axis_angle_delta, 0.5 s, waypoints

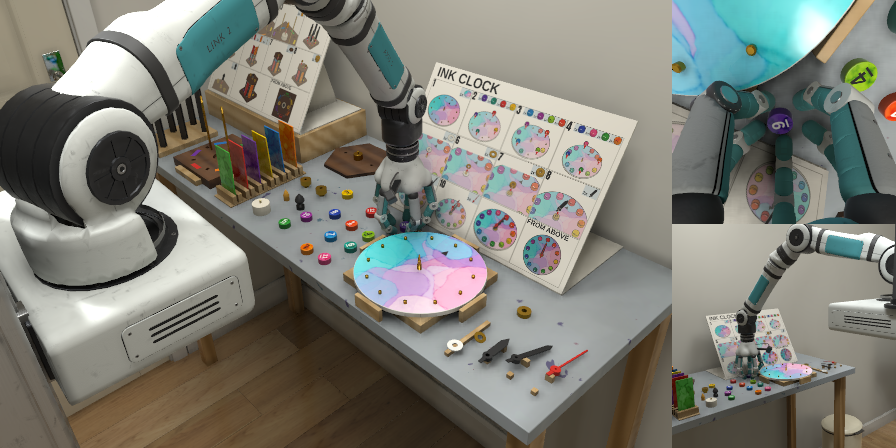R 650 196 15, 0 0 -100, 34 94 0, 38, tips 0 -27 147, 26 -9 147, 16 22 147, -16 22 147, -26 -9 147. Base. Camera -62 -584 721, 48 68 -55, 79 -61 -7

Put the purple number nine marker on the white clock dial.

position: 0.0 0.0 0.0; rotation: 0.07 -0.02 1.00 0.5; gripper: 0.6; thumb: 0.0 1.6 -0.5; index: -1.8 0.6 -0.7; middle: -1.1 -1.6 -0.7; ring: 1.1 -1.6 -0.7; little: 1.7 0.6 -0.7
base: 0.0 0.0 0.0
